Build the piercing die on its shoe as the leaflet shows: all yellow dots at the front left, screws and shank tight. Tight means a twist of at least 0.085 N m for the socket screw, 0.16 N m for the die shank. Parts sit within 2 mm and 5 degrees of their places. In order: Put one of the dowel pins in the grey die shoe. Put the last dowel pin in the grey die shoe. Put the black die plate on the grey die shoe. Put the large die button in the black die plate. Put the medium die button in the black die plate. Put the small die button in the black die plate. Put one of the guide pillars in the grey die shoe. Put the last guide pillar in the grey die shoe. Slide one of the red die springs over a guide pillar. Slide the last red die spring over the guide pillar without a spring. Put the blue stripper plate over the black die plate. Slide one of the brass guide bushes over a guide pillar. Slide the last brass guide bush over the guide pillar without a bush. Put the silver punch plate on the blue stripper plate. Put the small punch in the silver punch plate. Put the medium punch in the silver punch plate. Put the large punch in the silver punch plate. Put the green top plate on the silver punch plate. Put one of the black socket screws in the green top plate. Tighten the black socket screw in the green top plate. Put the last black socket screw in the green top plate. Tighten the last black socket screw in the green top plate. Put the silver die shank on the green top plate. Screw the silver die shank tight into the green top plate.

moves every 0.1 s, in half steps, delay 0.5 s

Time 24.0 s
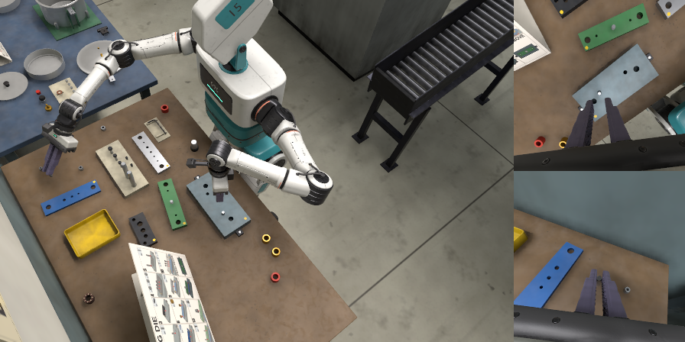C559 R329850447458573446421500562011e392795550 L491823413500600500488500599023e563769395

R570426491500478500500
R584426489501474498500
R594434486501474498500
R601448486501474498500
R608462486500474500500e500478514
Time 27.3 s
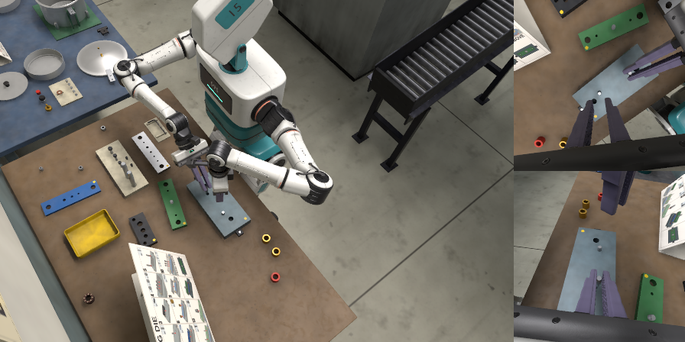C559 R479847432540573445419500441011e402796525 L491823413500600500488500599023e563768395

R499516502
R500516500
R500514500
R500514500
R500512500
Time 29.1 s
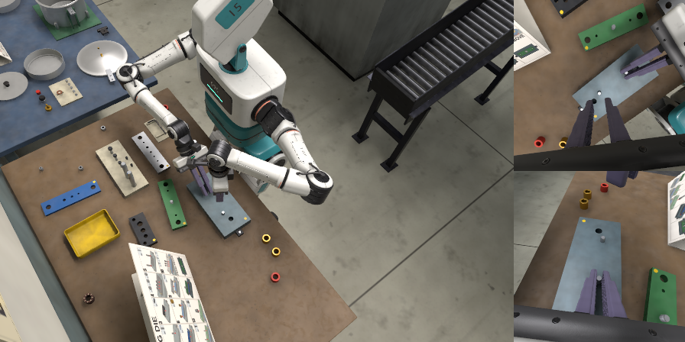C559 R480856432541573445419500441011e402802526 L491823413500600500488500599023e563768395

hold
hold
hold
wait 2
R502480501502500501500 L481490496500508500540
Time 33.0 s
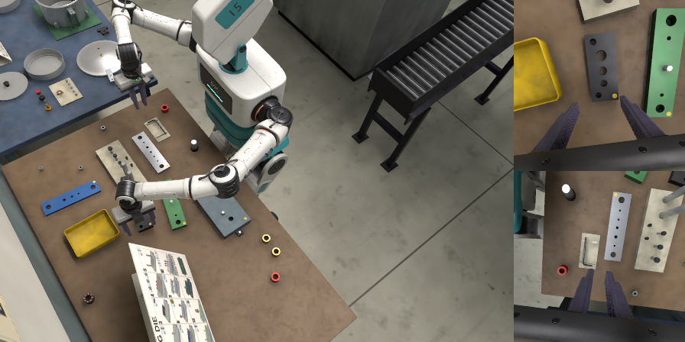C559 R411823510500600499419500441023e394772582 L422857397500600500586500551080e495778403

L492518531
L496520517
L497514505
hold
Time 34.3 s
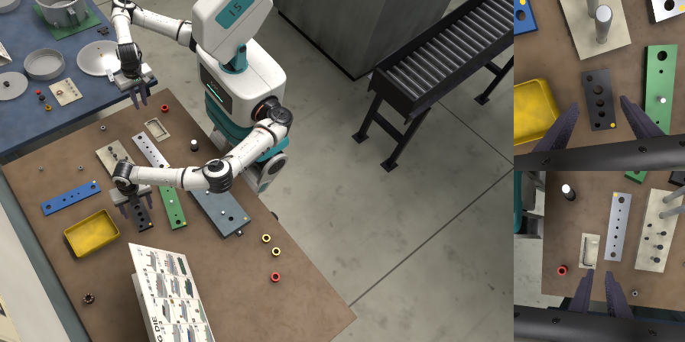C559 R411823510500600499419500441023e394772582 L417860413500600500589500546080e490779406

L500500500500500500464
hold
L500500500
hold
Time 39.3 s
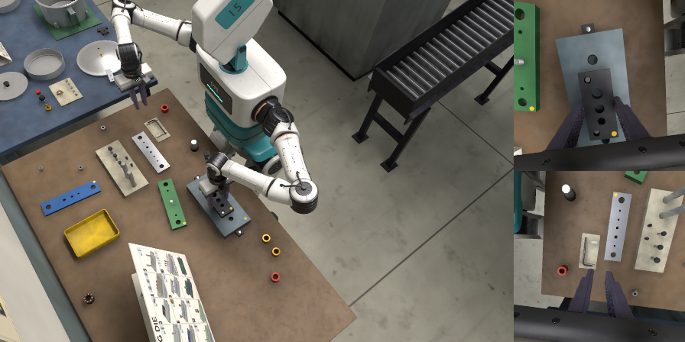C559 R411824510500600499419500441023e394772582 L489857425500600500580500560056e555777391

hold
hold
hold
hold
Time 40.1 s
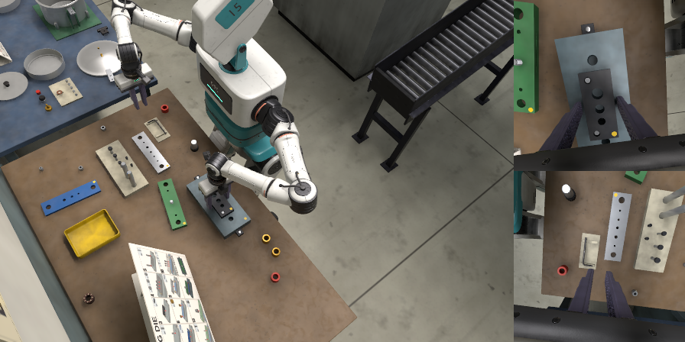C559 R411824510500600499419500441023e394772582 L489858425500600500580500560067e554777391

R434512502485508490500 L500428490
R422536503481510489500 L500410476e523474509
R417550502479512488500 L500408456
R420554502481512489500 L498418437
R420556502480512490500 L497436422
R419556503479512492500 L499450408
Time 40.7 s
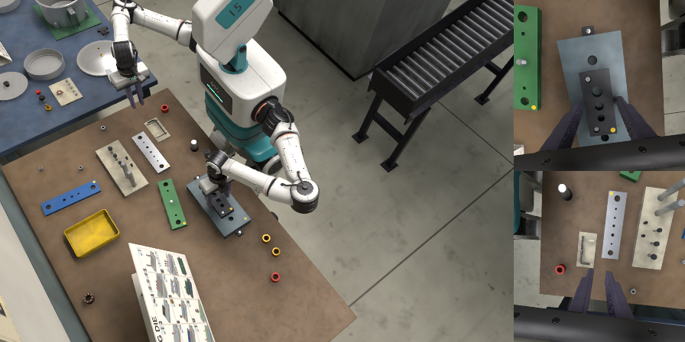C559 R405823510503600495418500443023e395775587 L489851425500600500580500560067e557775392

R419558506479512492500 L499464401
R426558504479512492500 L498476400498498499500
R440558501480512493500 L499484413
R458556497483510493500 L499486433
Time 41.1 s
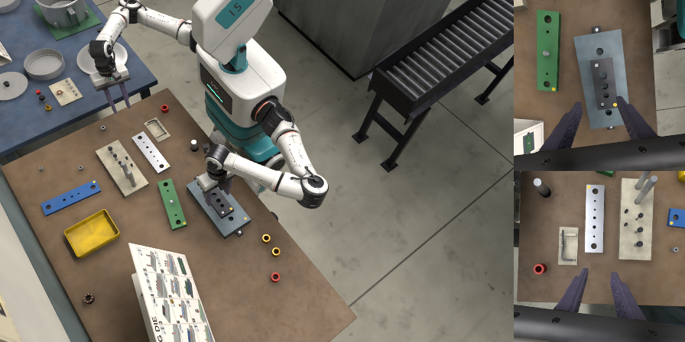C559 R387834511512597480413501451044e398783596 L489832414499600501580500560067e562772394

R475546494488506496500 L501492461e497492500
R486534492491504499500
R493518495
R498506499
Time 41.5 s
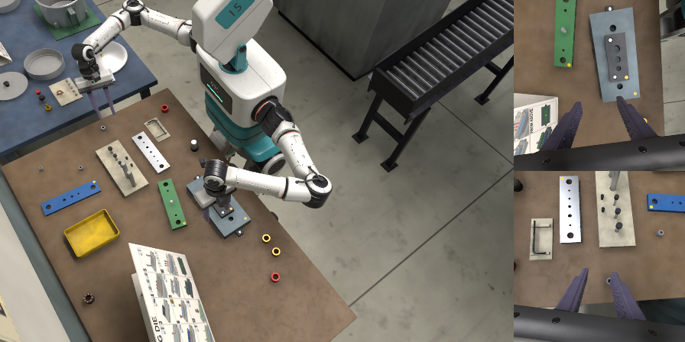C559 R372845512516593466409500458044e399788599 L489825396500600501580500560067e563772394

L498500499
hold
R500502500 L500500500
R502514497
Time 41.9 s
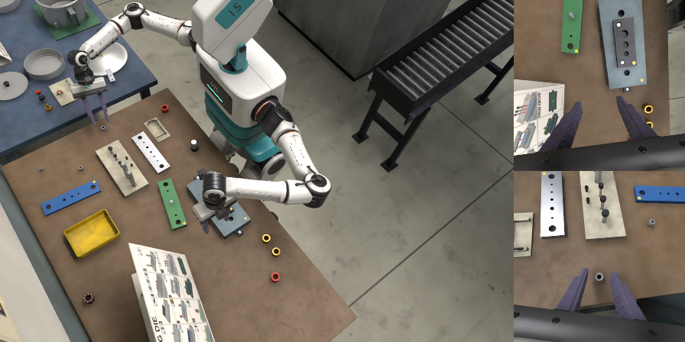C559 R366856511518588456407500463044e399792600 L489823387500600501580500560067e562771394

R505526493
R506528492
R503524495e498500496
R502514497
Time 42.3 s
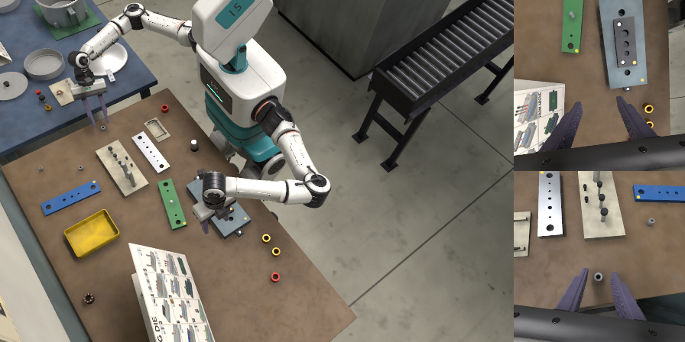C559 R366856510518588456407500463044e399792600 L488823387500600500580500560067e562771394

hold
R500502500
R499500502500500500465
hold
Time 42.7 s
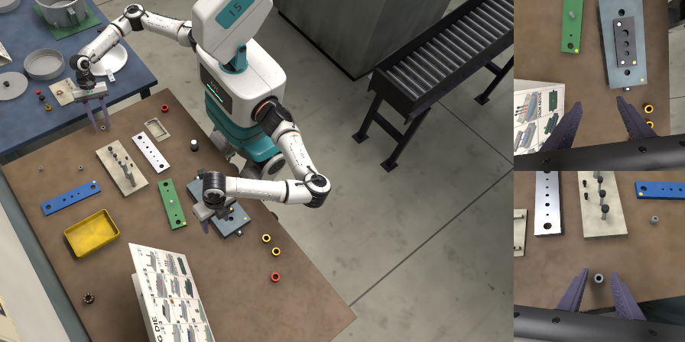C559 R367861509518588456407500463044e399793599 L489823387500600500580500560067e562771394

hold
hold
hold
hold
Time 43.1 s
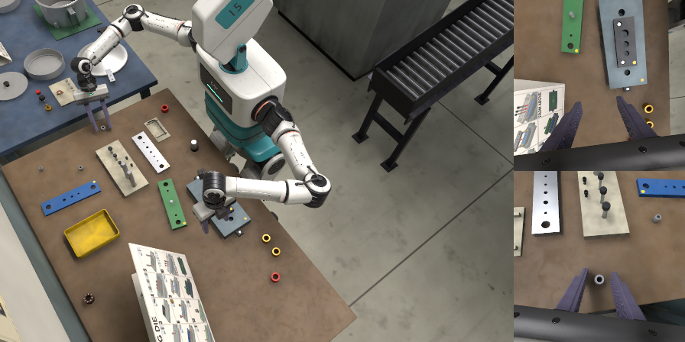C559 R367862509518588456407500463044e399793599 L489823387500600500580500560067e562771394

R500498500
R500488500
R500476500
R500466500
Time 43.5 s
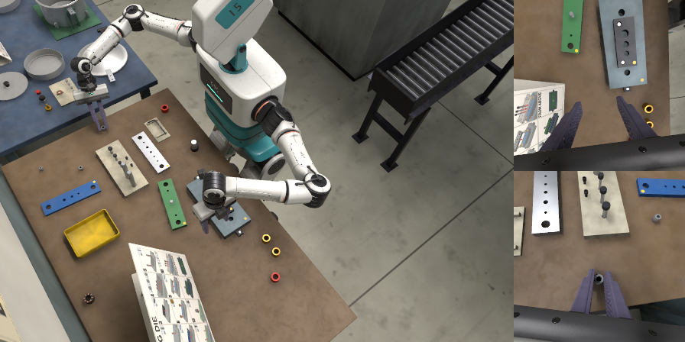C559 R367862509518588456407500463019e399793599 L489823387500600500580500560067e562771394

R500464500
R501476498
hold
hold
hold
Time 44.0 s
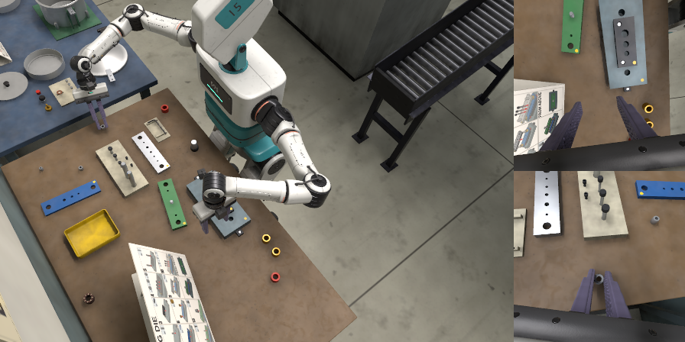C559 R367860509518588456407500463019e399792599 L489823387500600500580500560067e562771394

R515484489
R534466477
R554450462
R571448452
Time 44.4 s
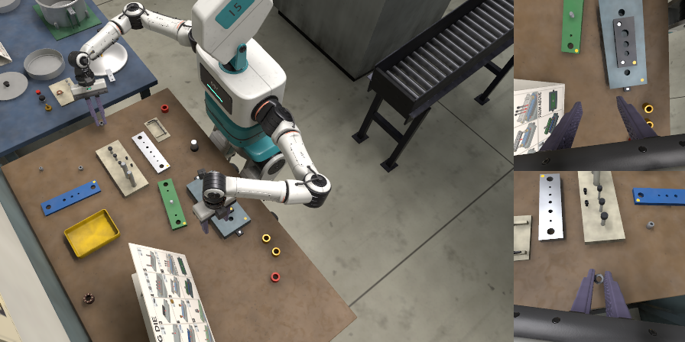C559 R367855509518588456407500463019e399791599 L489823387500600500580500560067e562771394

R580454447
R585462443498500499500
R588474440e485486472
R589482438
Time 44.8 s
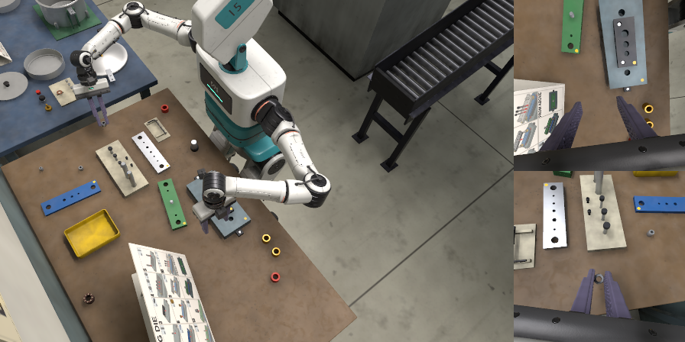C559 R372850506517588456407500463019e399790600 L489823387500600500580500560067e562771394

R589488438
R591492438
R591496438
R590496439
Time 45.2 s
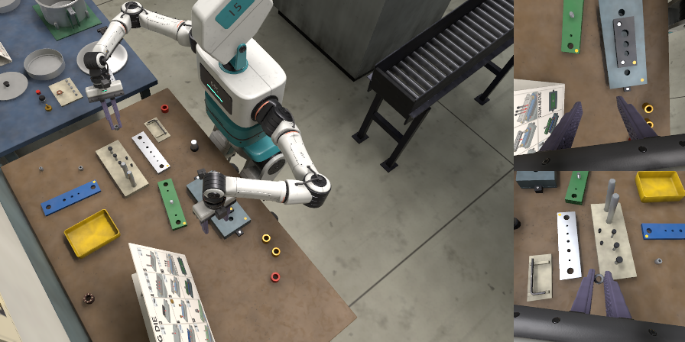C559 R389840494517588456407499463019e398788597 L489823387500600500580500560067e562771394

R590496439e485490421
R591498438e489482416
R591498438e494488409
R589496438e501492402
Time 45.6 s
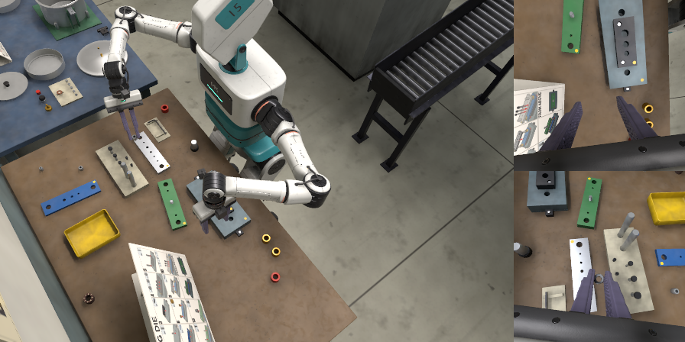C559 R412838479517588456407499463019e393786583 L489823387500600500580500560067e562772394

R589496438e509486398
R590498439
R591496438498502499500
R591496438
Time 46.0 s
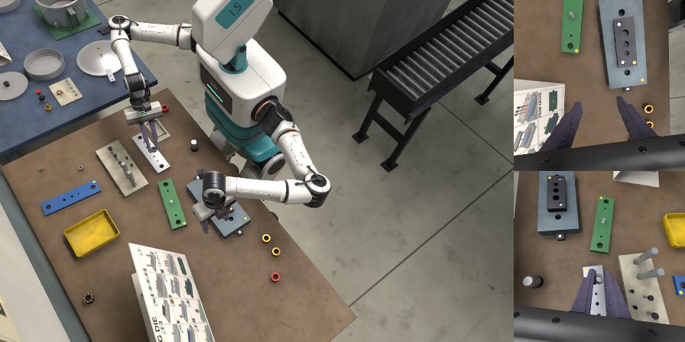C559 R432838465517588456407499463019e390783564 L489824387500600500580500560067e562772394

R589498438
R589502438
R589510438
R586520441
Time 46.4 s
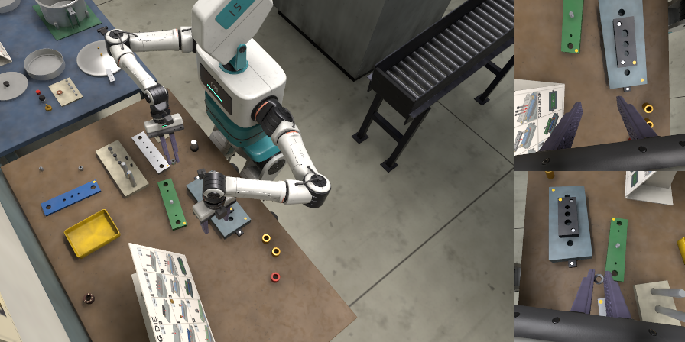C559 R449837454517588456407500463019e392781547 L489823387500600500580500560067e562771394

R572532451
R554538462e541510453
R536536474e531516468
R520532485e518516481
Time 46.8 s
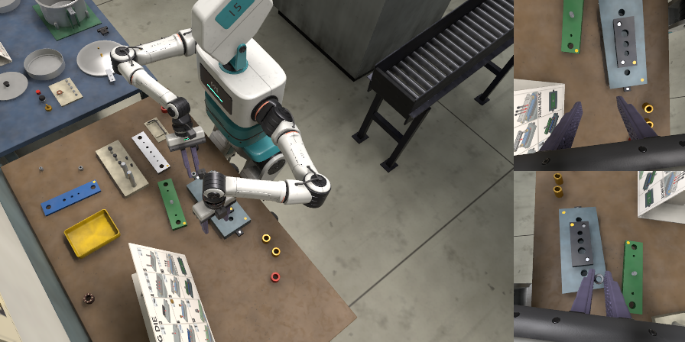C559 R469837440517588456407500464019e402779524 L489823387500600500580500560067e562771394

R509520494
hold
hold
R499508502
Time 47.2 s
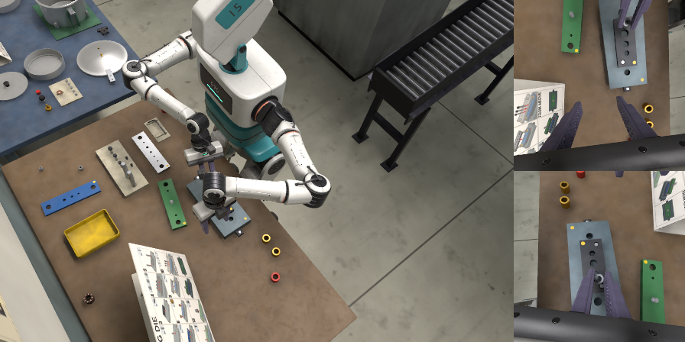C559 R484845430517588455407500464019e415782508 L489823387500600500580500560067e562771394

R500516500
R500516500
R500514500
R500512500
R500512500
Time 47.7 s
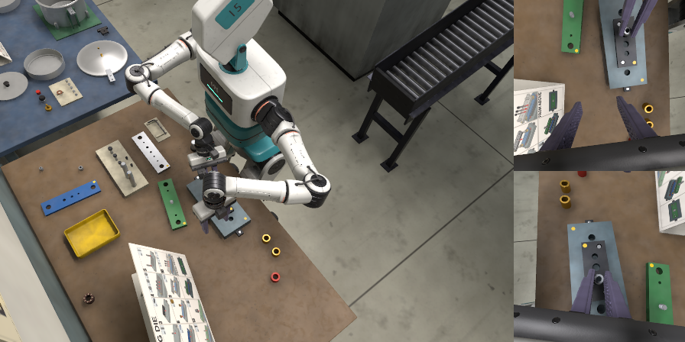C559 R486848429517588455407500464019e416783507 L489823387500600500580500560067e562772394

hold
hold
hold
R500500500500500500514
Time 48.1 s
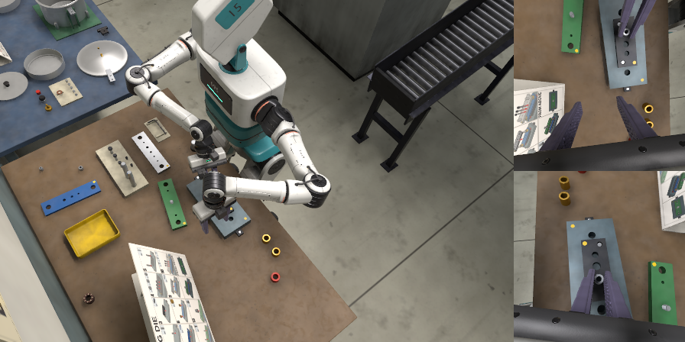C559 R486851429517588455407500464019e416785507 L489823387500600500580500560067e562772394

R500500500500500500512
hold
hold
hold
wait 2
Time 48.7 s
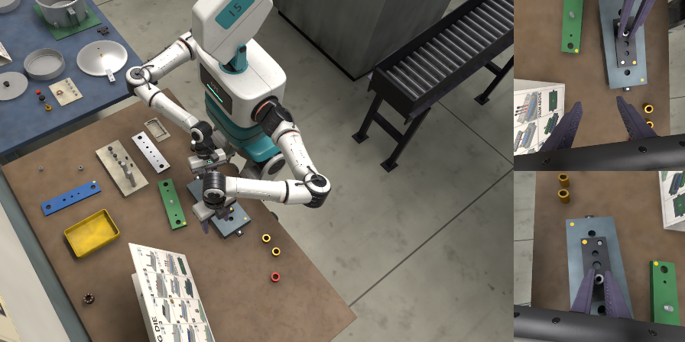C559 R486853429517588455407500464019e416786506 L489823387500600500580500560067e562772394

hold
R497474500500502500510
R490448503
R474426506500504500500
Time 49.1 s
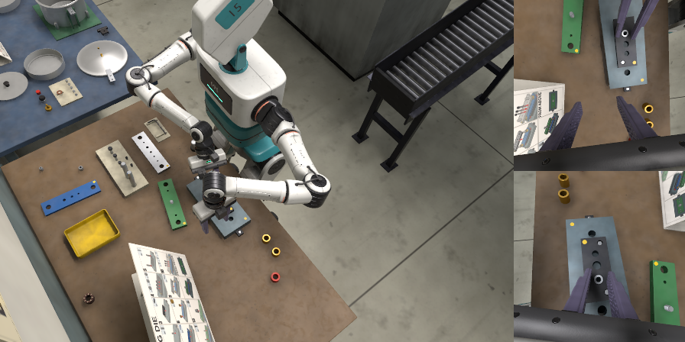C559 R486853429517588455407500464031e416786506 L489823387500600500580500560067e562772394

R456416510
R432424515500504500500
R416444521500506500500
R404464524500506500500
R398478525503504500500
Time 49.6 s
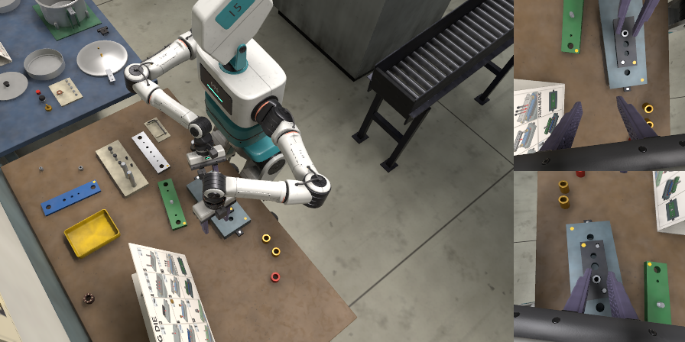C559 R483843430516588455406500466031e414781508 L489823387500600500580500560067e562772394

R395488526503504500500
R394494525500506500500
R395498526500506500500
R395500526
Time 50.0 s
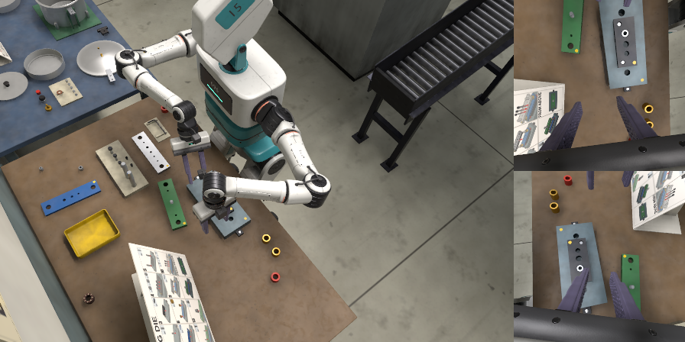C559 R465830434515587454405500469041e405776520 L489823387500600500580500560067e562772394

R395502526502504501500
R393502526502506501500
R394502527499506502500
R394504527500506500500
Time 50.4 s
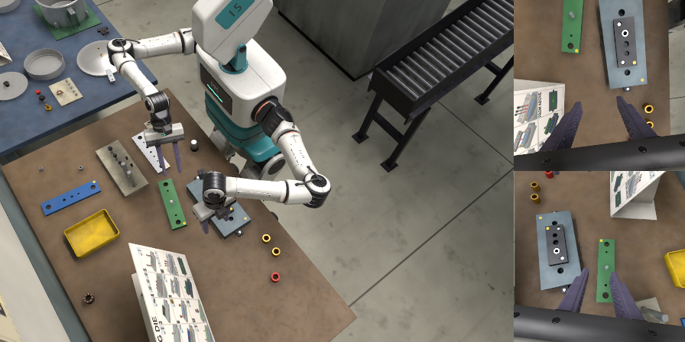C559 R445828439514588454404500472041e398777532 L489823387500600500580500560067e562772394

R394506527500506500500
R394508527502506501500
R396510529500506503500e496502529
R397510530
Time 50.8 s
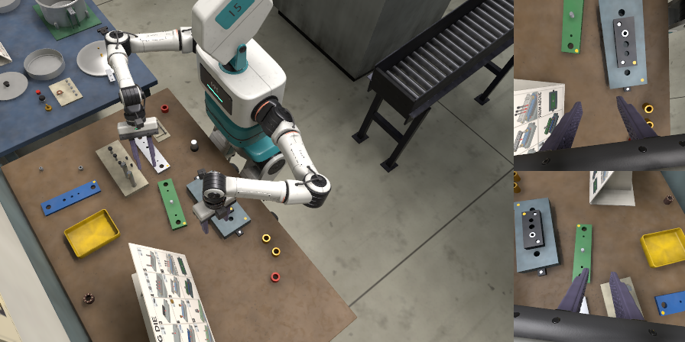C559 R419828445512588453403500476041e392781548 L489823387500600500580500560067e562772394

R397514530500504500500
R397520530500506500500
R399528528500506500500
R403538526500506500500
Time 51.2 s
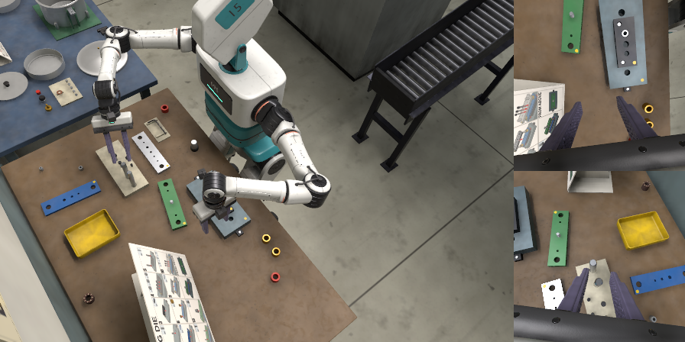C559 R396830451510588453402500480041e391783557 L489823387500600500580500560067e562771394

R410552522499506502500
R421564517500506503500
R439568510500506503500
R457566501
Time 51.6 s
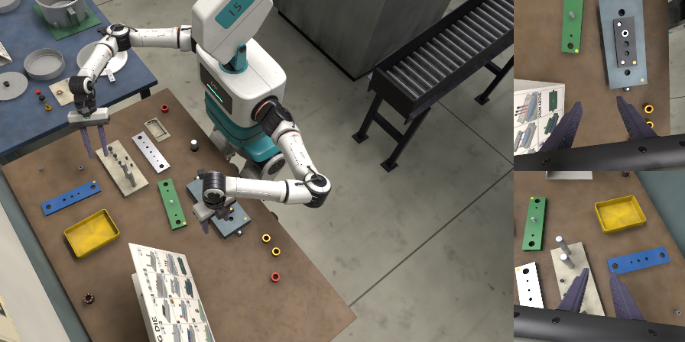C559 R374834457509588453402501483041e391786560 L489823387500600500580500560067e562771394

R474554499
R487540498502504501500
R493520500
hold
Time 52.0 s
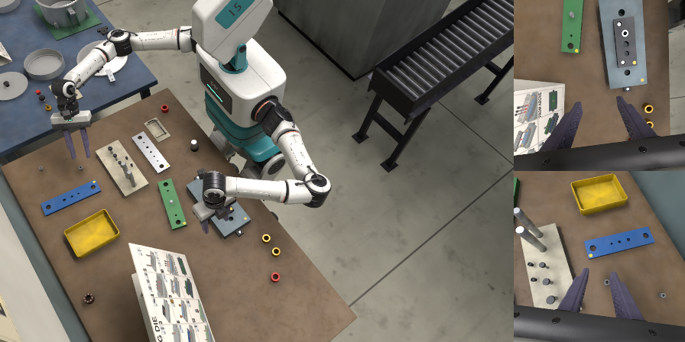C559 R357847461507588452401501487041e391792558 L489823387500600500580500560067e562771394

hold
hold
R501514496
R503528492
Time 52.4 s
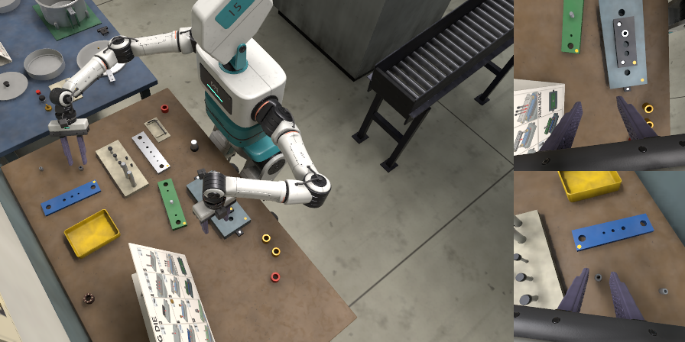C559 R353856461506588453401500488041e392795555 L489823387500600500580500560067e562771394

R504532491
R502524494
R500514497
hold
R500500500
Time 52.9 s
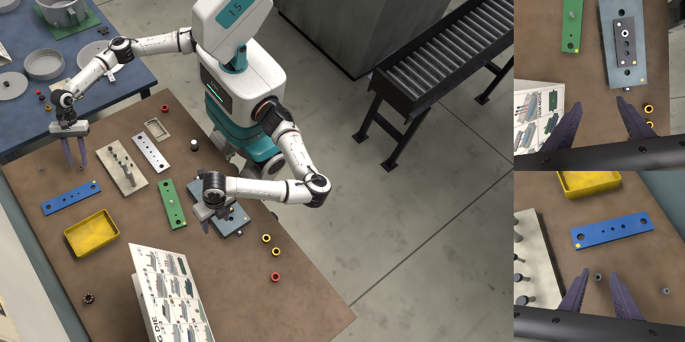C559 R353859460505588453401500489041e392797554 L489823387500600500580500560067e562771394

R500500500498500499467
R500500500
hold
hold
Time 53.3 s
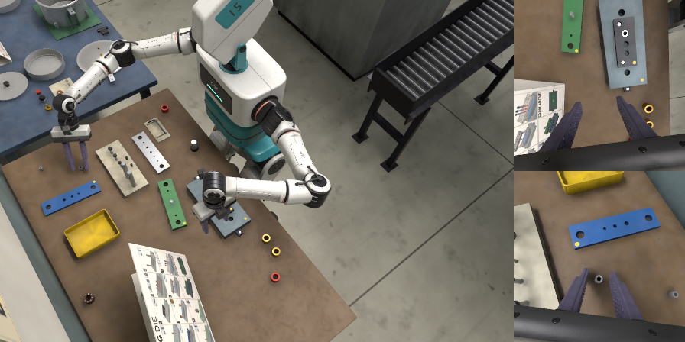C559 R353862459505588453401500489041e392798553 L489823387500600500580500560067e562771394

hold
hold
R500498500
R500488500
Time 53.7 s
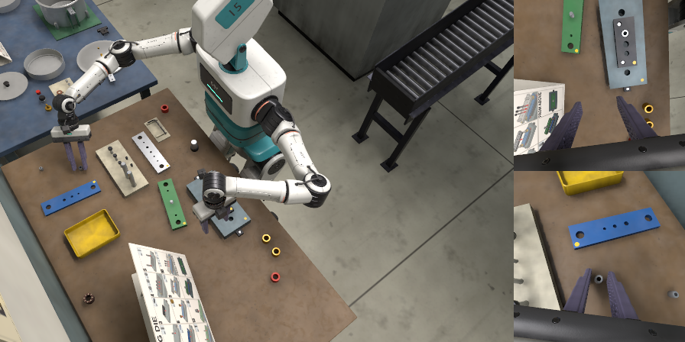C559 R353862459506588452401500489016e392799553 L489823387500600500580500560067e562771394

R500476500
R500466500
R500464500
R500476500
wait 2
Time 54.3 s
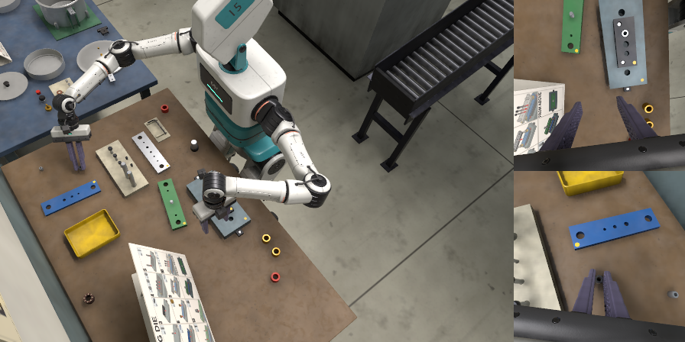C559 R353861459506588452401500489016e392797554 L489823387500600500580500560067e562771394

hold
hold
R512480497500496500500
R527456493500494500500
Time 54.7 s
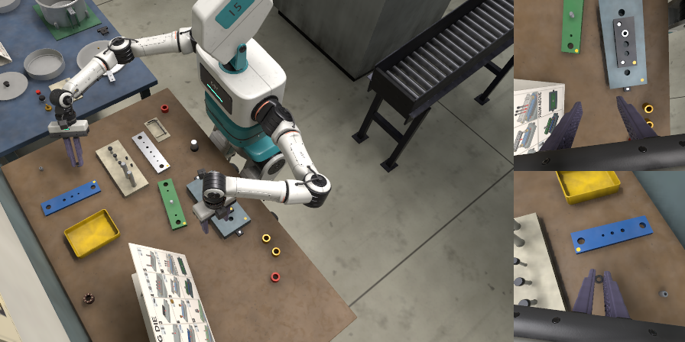C559 R353854459506588452401500489016e392795554 L489823387500600500580500560067e562771394

R544434490502492501500
R558424485500490500500
R570424481500490500500
R578432480501490498500
R585446477501490498500
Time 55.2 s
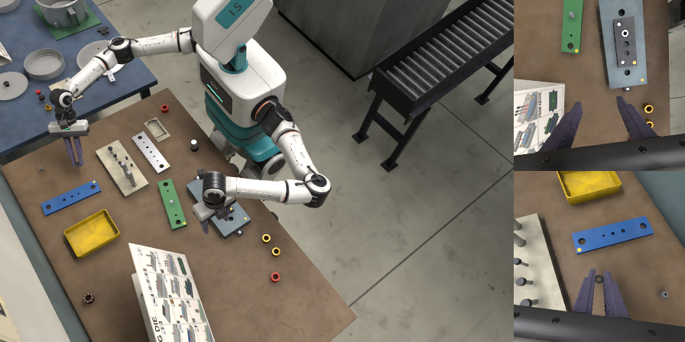C559 R354853459506588452401500487016e392795554 L489823387500600500580500560067e562771394

R592458475498490499500e500476493
R596472473498490499500e501480488
R600484473500488500500
R603494473500488500500
